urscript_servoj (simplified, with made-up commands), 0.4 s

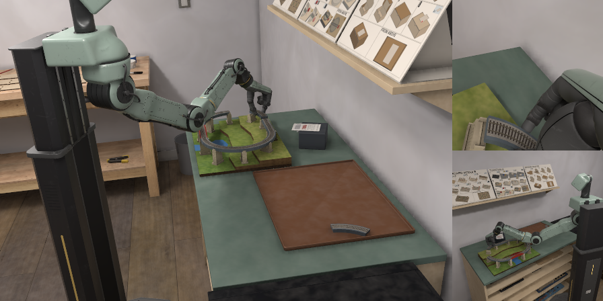R joints -67 53 62 -16 -81 25, 424 718 104, 1 2 -100, 76 65 2, 13, tips 20 34 149, 21 78 150, 8 53 77, -13 51 68. Torso joints 580. Base. Camera 744 -1348 876, -21 88 -42, 98 20 -6
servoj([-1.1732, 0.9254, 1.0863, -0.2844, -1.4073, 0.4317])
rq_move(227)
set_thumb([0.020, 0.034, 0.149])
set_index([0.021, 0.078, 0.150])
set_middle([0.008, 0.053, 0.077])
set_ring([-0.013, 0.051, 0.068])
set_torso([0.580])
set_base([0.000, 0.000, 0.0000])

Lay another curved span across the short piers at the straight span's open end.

servoj([-1.1730, 0.9124, 1.0771, -0.2849, -1.3850, 0.4384])
rq_move(255)
set_thumb([0.021, 0.046, 0.146])
set_index([0.023, 0.067, 0.147])
set_base([0.000, 0.000, 0.0001])
